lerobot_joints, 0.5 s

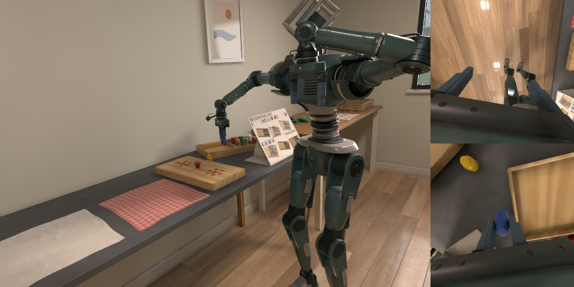R joints 82 102 -108 104 -95 64 4, 276 -541 935, 0 0 -100, 0 -100 0, 27. L joints 118 68 -91 117 -69 106 -127, 359 293 1222, 0 0 -100, 1 -100 0, 110. Torso joints 500. Base. Camera 996 1000 1336, -38 -89 -25, -91 41 -8
{"right_j1.pos": 81.5, "right_j2.pos": 101.6, "right_j3.pos": -108.0, "right_j4.pos": 104.1, "right_j5.pos": -95.1, "right_j6.pos": 63.8, "right_j7.pos": 3.6, "right_grip.pos": 24, "left_j1.pos": 117.6, "left_j2.pos": 67.8, "left_j3.pos": -91.2, "left_j4.pos": 117.4, "left_j5.pos": -68.9, "left_j6.pos": 106.4, "left_j7.pos": -126.9, "left_grip.pos": 100, "t1.pos": 500.3, "forward.pos": 0.0, "left.pos": 0.0, "turn_left.pos": 0.0}

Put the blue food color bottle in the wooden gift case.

{"right_j1.pos": 83.2, "right_j2.pos": 119.7, "right_j3.pos": -113.0, "right_j4.pos": 107.0, "right_j5.pos": -95.7, "right_j6.pos": 61.8, "right_j7.pos": -11.7, "right_grip.pos": 21, "left_j1.pos": 117.3, "left_j2.pos": 68.0, "left_j3.pos": -91.4, "left_j4.pos": 117.7, "left_j5.pos": -69.3, "left_j6.pos": 106.0, "left_j7.pos": -126.9, "left_grip.pos": 100, "t1.pos": 503.8, "forward.pos": 0.0, "left.pos": 0.0, "turn_left.pos": 0.0}
